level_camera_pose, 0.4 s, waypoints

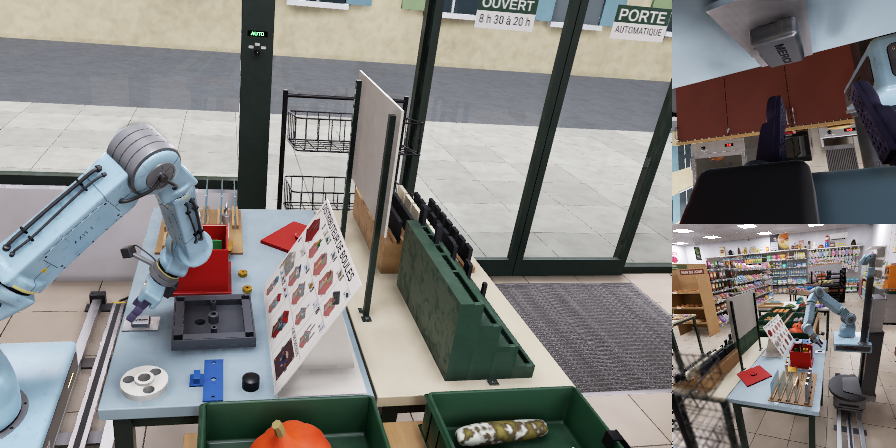R -385 764 1144, -61 79 -5, 8 0 -100, 51. Base. Camera 1625, 4 42 91, 100 -9 0
R404691536439579495508500400051 B500500500

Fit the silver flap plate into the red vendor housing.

R406690536445579527456500410051
